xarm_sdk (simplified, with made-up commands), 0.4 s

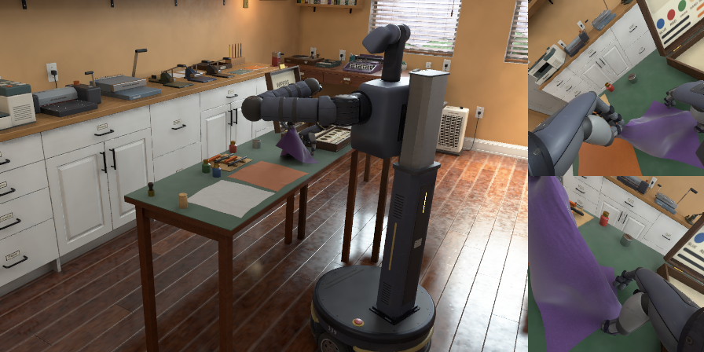R 488 5 803, -7 20 -98, 94 34 0, 69, tips 15 5 125, 24 89 126, 7 89 126, -10 40 66, -21 39 60. L 451 138 953, 3 -4 -100, -96 -27 -2, 0, tips 14 -43 122, 23 -50 125, 4 -53 125, -13 -47 121, -28 -49 109. Base. Camera -1050 1497 1510, 72 -59 -37, -62 -78 3
right.set_servo_cartesian([487.6, 5.0, 803.2, 180.0, -12.1, 109.9])
right.set_gripper_position(613)
right.move_thumb(14.6, 4.8, 124.7)
right.move_index(24.1, 89.0, 125.9)
right.move_middle(6.8, 89.0, 125.6)
right.move_ring(-10.2, 39.9, 65.8)
right.move_little(-21.3, 39.0, 59.8)
left.set_servo_cartesian([451.4, 138.0, 952.6, -178.8, -2.7, -74.5])
left.set_gripper_position(0)
left.move_thumb(14.1, -42.6, 122.4)
left.move_index(22.6, -49.5, 125.4)
left.move_middle(3.9, -53.2, 125.4)
left.move_ring(-12.8, -47.1, 121.2)
left.move_little(-27.9, -49.4, 109.2)
base.move(0.0, 0.0, 0.0)

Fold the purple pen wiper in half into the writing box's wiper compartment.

right.set_servo_cartesian([485.6, 8.6, 803.8, 180.0, -12.1, 109.9])
right.set_gripper_position(507)
right.move_thumb(14.7, 10.9, 124.7)
right.move_index(24.1, 81.6, 125.9)
right.move_middle(6.0, 81.4, 125.7)
right.move_ring(-10.3, 40.0, 65.7)
right.move_little(-21.5, 39.2, 59.4)
left.set_servo_cartesian([451.4, 138.0, 952.7, -178.8, -2.7, -74.4])
left.move_thumb(18.6, -66.6, 110.3)
left.move_index(18.7, -31.8, 116.8)
left.move_middle(4.6, -44.8, 121.1)
left.move_ring(-12.8, -47.0, 121.2)
left.move_little(-27.8, -49.4, 109.2)
